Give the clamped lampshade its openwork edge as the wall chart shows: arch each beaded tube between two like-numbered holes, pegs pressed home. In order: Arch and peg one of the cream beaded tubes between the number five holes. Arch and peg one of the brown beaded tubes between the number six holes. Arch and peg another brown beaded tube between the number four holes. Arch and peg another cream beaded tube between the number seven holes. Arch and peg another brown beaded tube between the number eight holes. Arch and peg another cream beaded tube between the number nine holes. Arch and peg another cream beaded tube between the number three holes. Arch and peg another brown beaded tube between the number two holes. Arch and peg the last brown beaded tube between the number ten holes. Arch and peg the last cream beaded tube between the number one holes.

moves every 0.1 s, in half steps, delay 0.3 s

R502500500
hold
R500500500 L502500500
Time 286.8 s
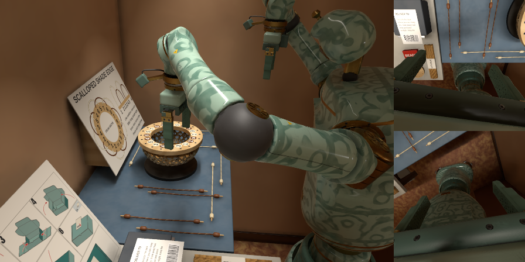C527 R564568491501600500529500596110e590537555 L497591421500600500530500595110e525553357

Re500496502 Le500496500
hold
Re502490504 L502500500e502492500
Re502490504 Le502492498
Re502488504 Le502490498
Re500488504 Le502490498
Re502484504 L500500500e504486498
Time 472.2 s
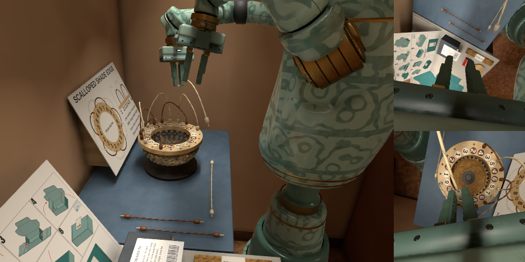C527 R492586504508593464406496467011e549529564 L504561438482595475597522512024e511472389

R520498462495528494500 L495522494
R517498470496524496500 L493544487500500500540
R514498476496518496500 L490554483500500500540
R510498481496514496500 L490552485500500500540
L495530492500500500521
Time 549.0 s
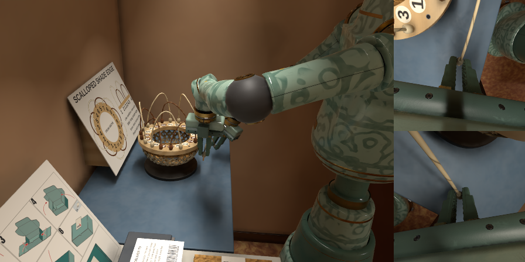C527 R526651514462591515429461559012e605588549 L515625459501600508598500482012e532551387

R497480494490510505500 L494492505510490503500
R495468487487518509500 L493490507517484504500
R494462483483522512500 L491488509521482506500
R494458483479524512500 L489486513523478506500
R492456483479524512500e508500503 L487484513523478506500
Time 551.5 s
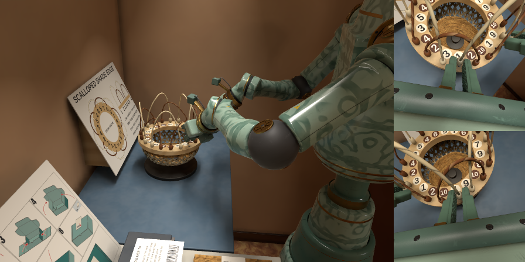C527 R511620498429571505507499600012e608595538 L503620475463571560585500553012e543568374

R491508487 L506504503
R493512489502500500500 L504506502502500498500
R500512496 L502508500
R502510500 L500508500
R502510500 L500506500
R500508500 L502506500
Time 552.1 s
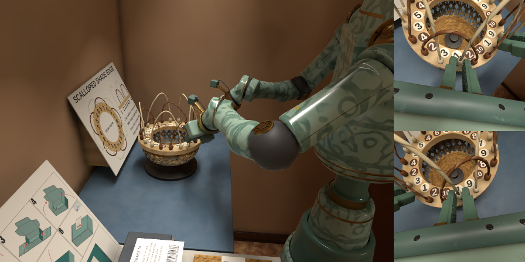C527 R510622496430571506507498600012e607595536 L503622476464571560585498553012e543569374

R500508500 L502508500
hold
hold
hold
R500506498 L502508500
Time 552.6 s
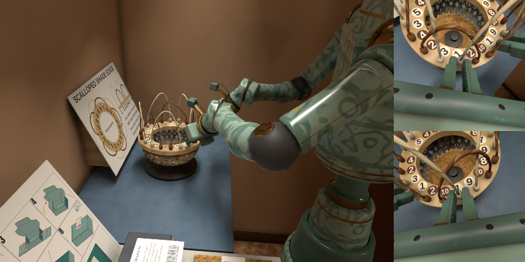C527 R510625496429570506507498600012e608595536 L503623476463571560584498553012e544570374

R500512498 L502512500
R500516498 L502516500
R500516498 L502516502
R500516498 L502516502
R500516498 L502516502
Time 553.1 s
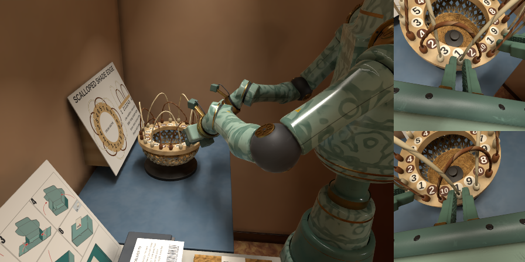C527 R510625496429570507507498600012e608595535 L503624476463570561584498554012e544570374

hold
hold
R502504498 L502504500
R502502498 L502500500
hold
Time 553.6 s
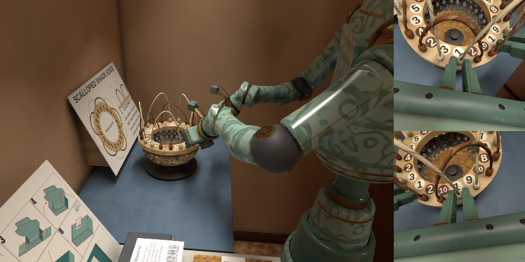C527 R510627496429570507507498600012e608596535 L503626476463570561584498554012e544571375

hold
R502500498500500498510 L502500500500500500510
R502500498500500498508 L502500500500500500508
hold
hold
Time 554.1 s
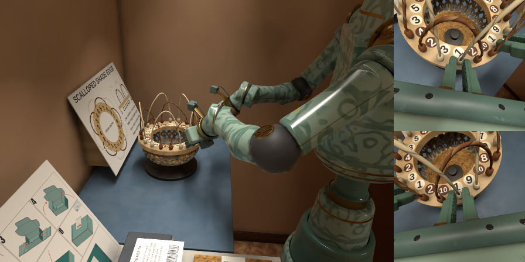C527 R510627496429571507507498600012e608596535 L503626476463571560584498554014e544571375

R506492499 L504492496
R518480498 L510480485e496482480
R536468498 L519468470e500476464
R552460498 L529460457e507476451
R564462497500500500504e536512512 L537462450500500498504e516478442
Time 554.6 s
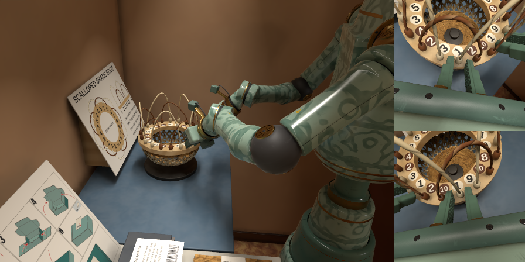C527 R512625495430571506507498600020e609596535 L504624474463571560584498554020e544569373

R570468496e541512512 L540468445
R564474499e539512506 L539476450
R552480498 L534482458
R534488500 L523488471
R514496500 L509494489
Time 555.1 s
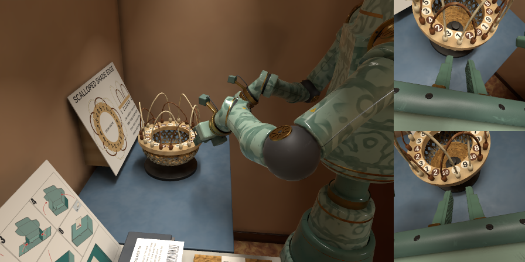C527 R528616495430571506506498600024e619599538 L514615461464571560584498554024e548563358

hold
hold
hold
hold
hold
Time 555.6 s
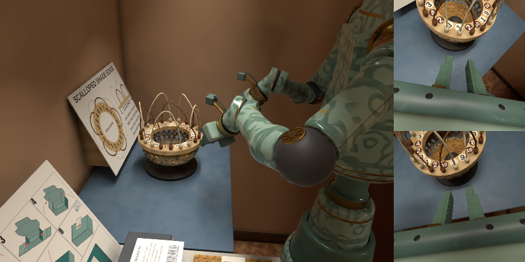C527 R532615495430571506507498600024e622600538 L516613458464571560584498554024e550562354

R502500498
hold
hold
hold
hold
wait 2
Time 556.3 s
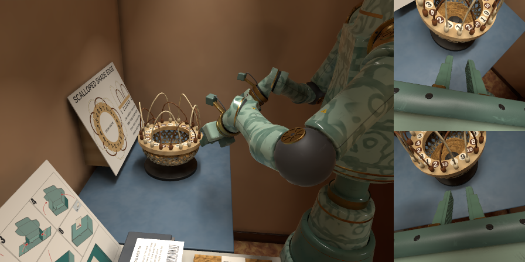C527 R532615494430571506507498600024e622600538 L516613458464571560584498554024e550562354

hold
hold
hold
hold
hold
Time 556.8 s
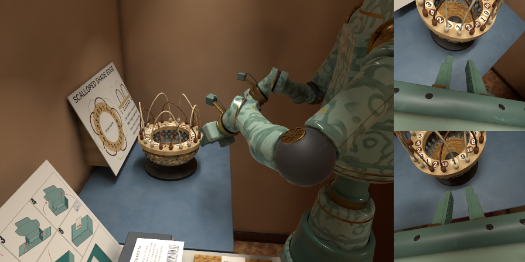C527 R532615494430571506507498600024e622600538 L516613458464571560584498554024e550562354

done
